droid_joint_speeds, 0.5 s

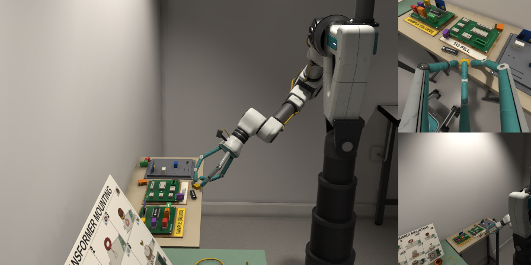R joints -6 54 -49 125 -5 -36 164, 439 -126 814, 62 41 -67, 20 -91 -38, 32, tips 0 -25 200, 21 12 199, 16 -9 181. Torso joints 441. Base. Camera 401 1415 1537, 3 -94 -33, -100 -3 0

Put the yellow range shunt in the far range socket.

[-0.04, -0.08, 0.07, -0.02, 0.04, -0.02, -0.10, 0.82, 0.000, 0.000, 0.000, 0.000, 0.000, 0.000, 0.000, 0.000, 0.000, 0.000, 0.000, 0.000, 0.000]
